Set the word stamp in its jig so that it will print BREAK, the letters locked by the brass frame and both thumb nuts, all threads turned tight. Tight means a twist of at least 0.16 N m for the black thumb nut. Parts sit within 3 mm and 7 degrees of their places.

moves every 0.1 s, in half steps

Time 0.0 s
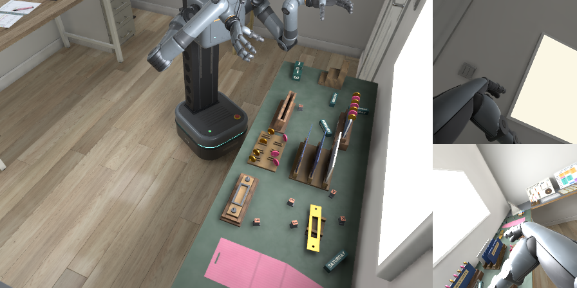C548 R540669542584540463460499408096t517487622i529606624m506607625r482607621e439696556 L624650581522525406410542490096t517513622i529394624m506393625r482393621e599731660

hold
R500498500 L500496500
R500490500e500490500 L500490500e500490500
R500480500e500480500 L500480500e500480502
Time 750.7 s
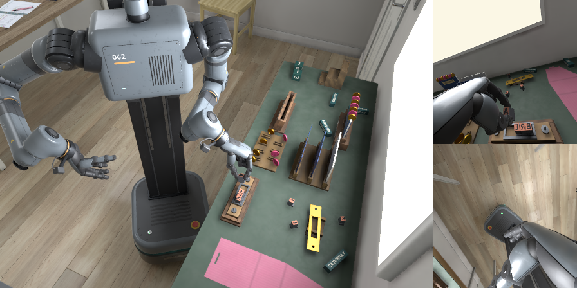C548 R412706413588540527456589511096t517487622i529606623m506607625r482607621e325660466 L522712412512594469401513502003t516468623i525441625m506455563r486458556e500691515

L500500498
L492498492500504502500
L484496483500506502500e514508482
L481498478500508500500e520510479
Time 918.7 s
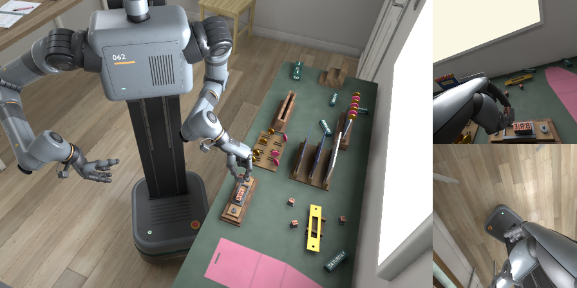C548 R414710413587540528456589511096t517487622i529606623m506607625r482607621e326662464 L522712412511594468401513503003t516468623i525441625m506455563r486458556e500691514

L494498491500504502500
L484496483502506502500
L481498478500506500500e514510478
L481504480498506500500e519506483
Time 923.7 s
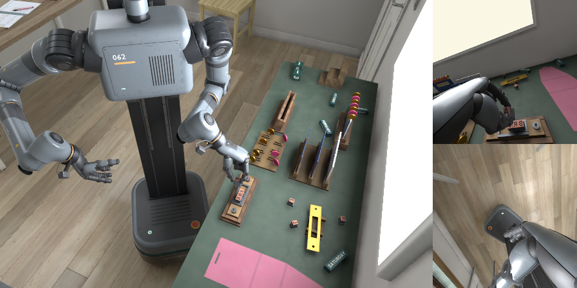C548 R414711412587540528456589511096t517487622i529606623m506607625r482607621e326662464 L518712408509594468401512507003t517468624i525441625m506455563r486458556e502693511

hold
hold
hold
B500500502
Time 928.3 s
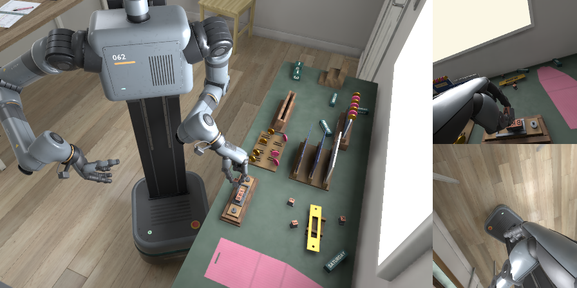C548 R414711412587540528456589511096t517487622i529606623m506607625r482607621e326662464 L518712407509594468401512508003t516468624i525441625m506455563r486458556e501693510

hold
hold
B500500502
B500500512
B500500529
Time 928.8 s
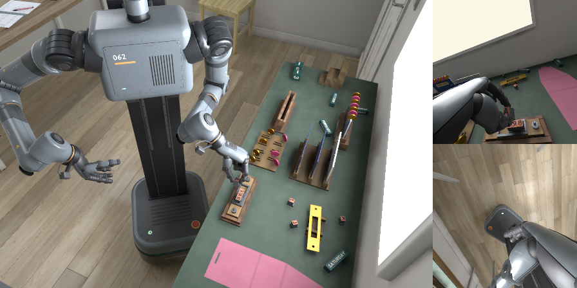C548 R416711412587540530456589510096t517487622i529606623m506607625r482607621e326662463 L519712409510594468401512506003t516468624i525441625m506455563r486458556e501693511

R502500500 L502500502 B500500546
B500500553
B500500547
B500500532
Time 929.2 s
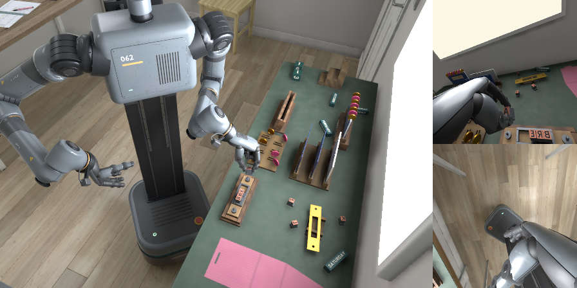C548 R427711409582540542455589504096t517487622i529606623m506607625r482607621e331662446 L530712421514594470401512491003t516468624i525441625m506455563r486458556e497693520

hold
L496498499
hold
hold
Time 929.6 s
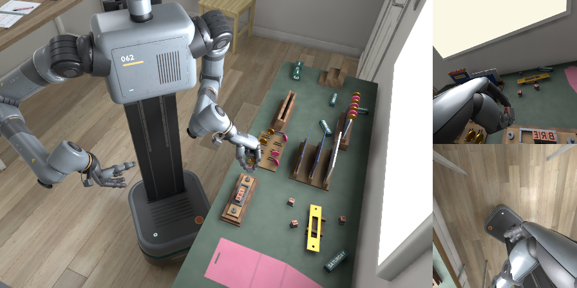C548 R427711409581540543455589503096t517487622i529606623m506607625r482607621e332662444 L530712422515594470401512491003t516468624i525441625m506455563r486458556e496693521

hold
hold
hold
L500500502
L507498511500496500500
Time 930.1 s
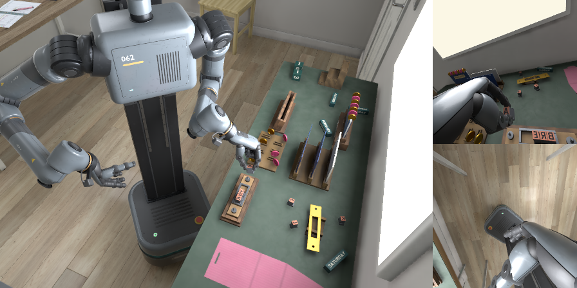C548 R427711409581540543455589503096t517487622i529606623m506607625r482607621e331662444 L530712422514594470401512491003t516468624i525441625m506455563r486458556e496693521

L513496520500494500500
L516500523500492500500
L516504523500492500500
L509502514
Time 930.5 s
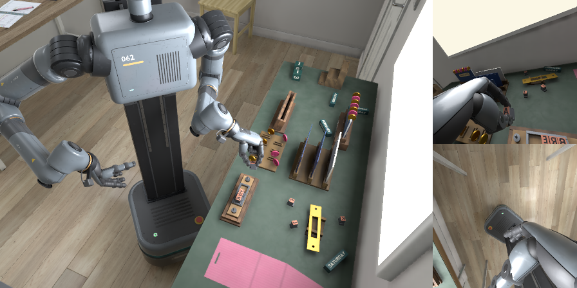C548 R427711409581540543455589503096t517487622i529606623m506607625r482607621e331662444 L533712427516594471402512485003t516468624i525441625m506455563r486458556e495692524

hold
hold
B500500498
B500500488
B500500471
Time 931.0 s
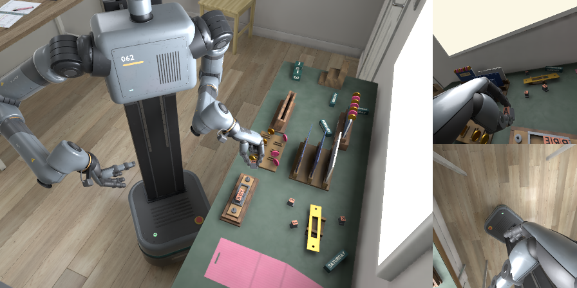C548 R427711409582540542455589504096t517487622i529606623m506607625r482607621e331662445 L533712426516594471402512486003t516468624i525441625m506455563r486458556e495691524

R498500500 B500500454
B500500448
L498498498 B500500453
B500500468
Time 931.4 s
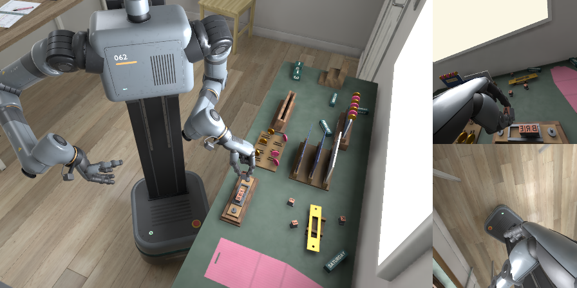C548 R416711412587540530456589510096t517487622i529606623m506607625r482607621e327662461 L523712414512594469401512500003t516468624i525441625m506455563r486458556e500691515

hold
L503502503
hold
hold
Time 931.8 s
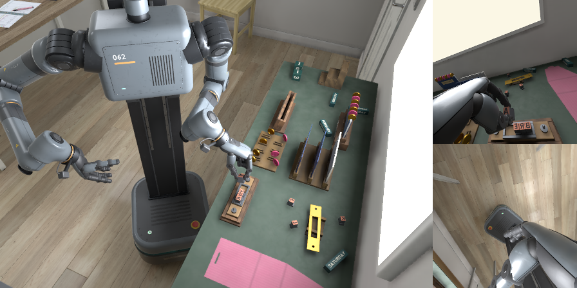C548 R414711412587540528456589511096t517487622i529606623m506607625r482607621e326662464 L522712412511594469401512502003t516468624i525441625m506455563r486458556e501691514

R500500500
hold
hold
L492498492500504500500
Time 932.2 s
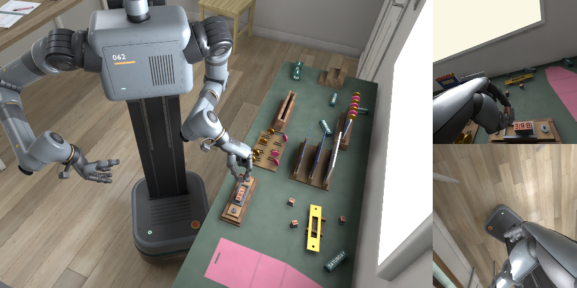C548 R414711412587540528456589511096t517487622i529606623m506607625r482607621e326662464 L522712412511594469401512502003t516468624i525441625m506455563r486458556e501691515

L483496481502506500500
L481500478500506500500
L481504480498508500500
L489502488
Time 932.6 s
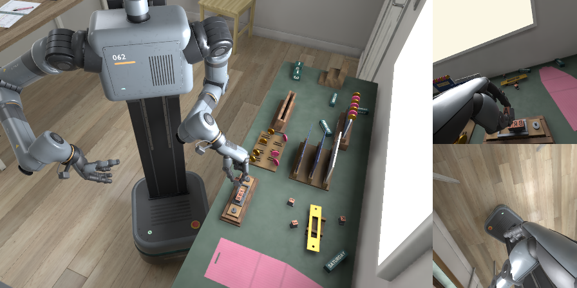C548 R414711412587540528456589511096t517487622i529606623m506607625r482607621e326662464 L518712408509594468401512507003t516468624i525441625m506455563r486458556e500693511

hold
hold
L500500500
B500500502
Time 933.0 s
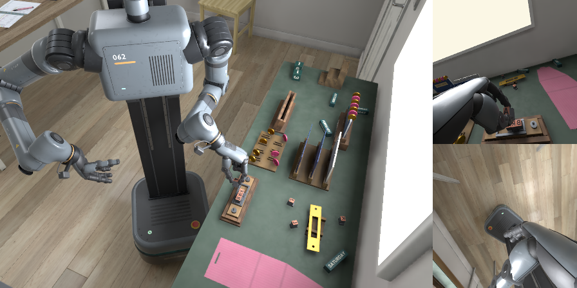C548 R414711412587540528456589511096t517487622i529606623m506607625r482607621e326662464 L518712408509594468401512508003t516468624i525441625m506455563r486458556e501693511

B500500512
B500500529
L502500502 B500500546
R504500499 B500500552
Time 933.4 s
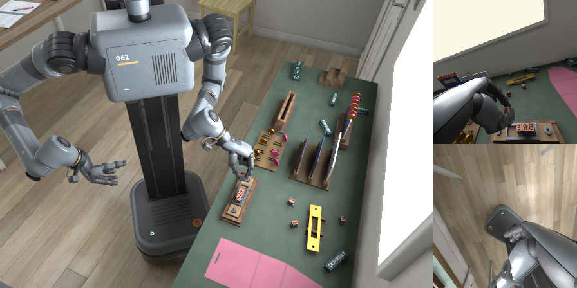C548 R422711410584540536455589507096t517487622i529606623m506607625r482607621e328662455 L525712416512594469401512498003t516468624i525441625m506455563r486458556e498693515

B500500547
B500500531
B500500512
R496500501
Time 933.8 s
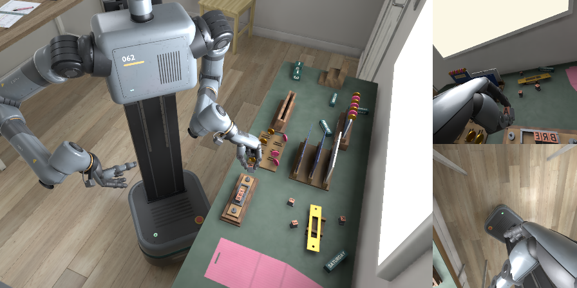C548 R428711409581540543455589503096t517487622i529606623m506607625r482607621e332662443 L531712423515594470401512490003t516468624i525441625m506455563r486458556e495693521

L498500498
hold
hold
hold
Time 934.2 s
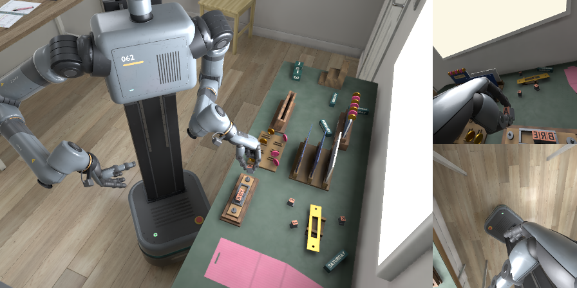C548 R427711409581540543455589503096t517487622i529606623m506607625r482607621e332662444 L530712422515594470401512491003t516468624i525441625m506455563r486458556e495693521

hold
L500500502
L507498511500496500500
L513496520502494500500
L516498523502492500500
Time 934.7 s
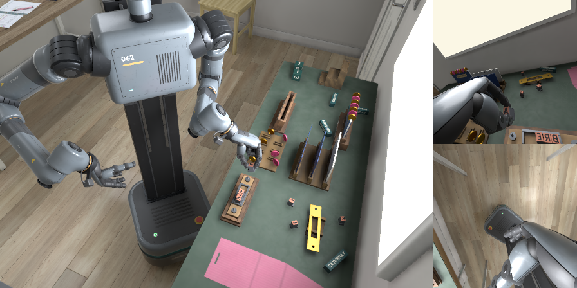C548 R427711409581540543455589503096t517487622i529606623m506607625r482607621e331662444 L532711424515594471401512488003t516468624i525441625m506455563r486458556e495692522

L516502523500492500500
L509502514
hold
L500500500500500498500
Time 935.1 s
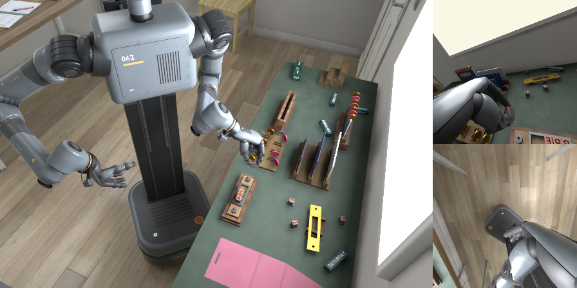C548 R427711409581540543455589503096t517487622i529606623m506607625r482607621e332662444 L534712427516594471402512485003t516468624i525441625m506455563r486458556e494691524

hold
hold
B500500498
B500500488
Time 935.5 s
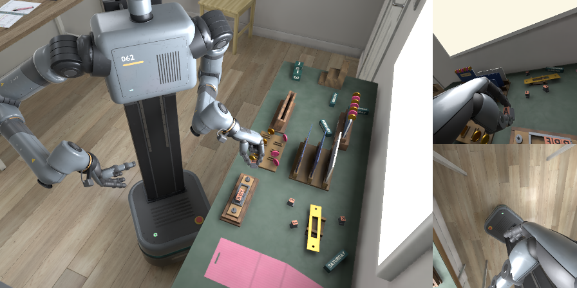C548 R427711409581540542455589504096t517487622i529606623m506607625r482607621e332662444 L533712427517594471402513485003t516468624i525441625m506455563r486458556e494691524

B500500471
R498500500 L498500498 B500500454
B500500448
B500500453
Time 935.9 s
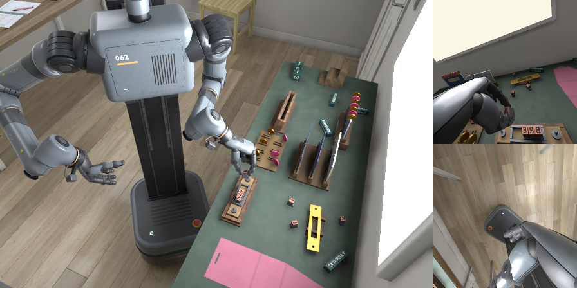C548 R417711411586540531456589510096t517487622i529606623m506607625r482607621e327662457 L525712415513594469401513498003t516468624i525441625m506455563r486458556e498691518

B500500469
B500500488
R504500499 L504500501
hold
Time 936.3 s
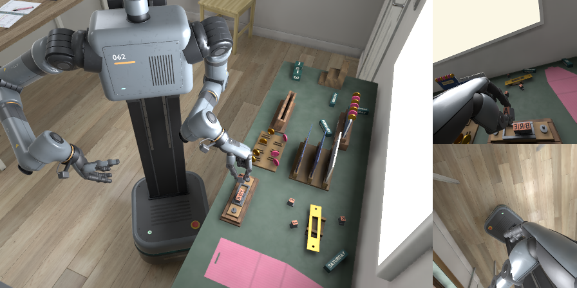C548 R414711412587540528456589511096t517487622i529606623m506607625r482607621e326662464 L522712412512594468401513502003t516468624i525441625m506455563r486458556e500691514

hold
hold
hold
hold
L500500498
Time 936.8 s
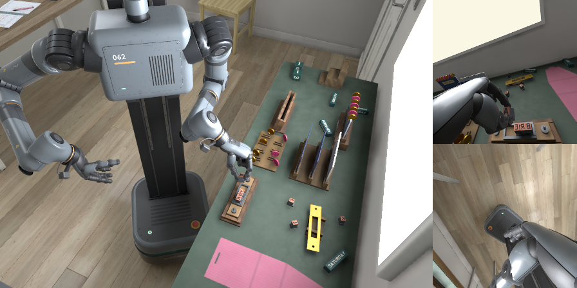C548 R415711412587540528456589511096t517487622i529606623m506607625r482607621e326662464 L522712412512594468401513502003t516468624i525441625m506455563r486458556e500691515

L492498492500504502500t505483494
L484496483502506502500e514508480
L481498478500508502500e517510478
L483504479498508500500e509508486
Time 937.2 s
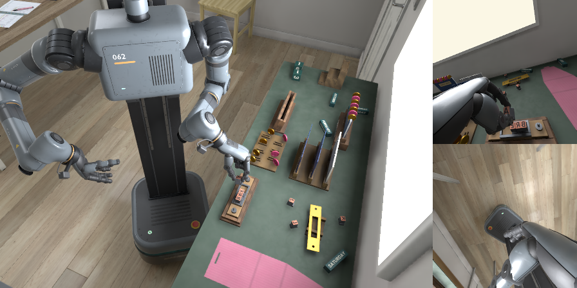C548 R414711412587540528456589511096t517487622i529606623m506607625r482607621e326662464 L519711409510594469401512506003t517467623i525440625m506455563r486458556e502693511

L489504488e502504491
hold
hold
Lt503484495
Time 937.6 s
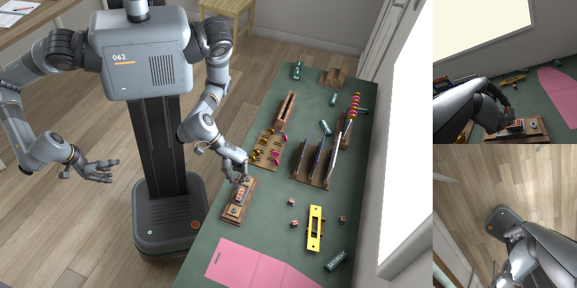C548 R414711412587540528456589511096t517487622i529606623m506607625r482607621e326662464 L518712408509594468401512508003t517467623i525440625m506455563r486458556e502693510

B500500502
B500500512
B500500529
R502500500 B500500546
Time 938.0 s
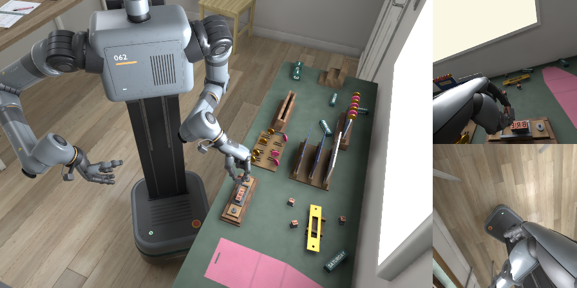C548 R418711411586540533455589509096t517487622i529606623m506607625r482607621e327662459 L522712412511594468401512502003t517467623i525440625m506455563r486458556e501693513

L502500502 B500500552
B500500547
B500500532
hold
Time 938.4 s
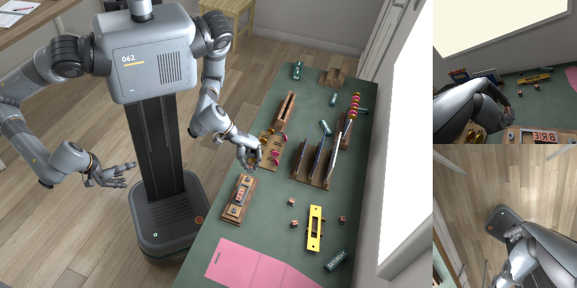C548 R428711409581540543454589503096t517487622i529606623m506607625r482607621e332662444 L531712423515594470401512490003t517467623i525440625m506455563r486458556e497693521

R496500501 L498498498
hold
hold
hold
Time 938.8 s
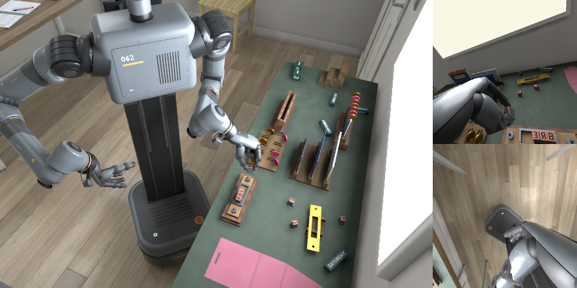C548 R427711409581540543455589503096t517487622i529606623m506607625r482607621e331662444 L530712422515594470401512491003t517467623i525440625m506455563r486458556e497693521

hold
hold
L500500502
L507498511500496500500
L513496520502494500500
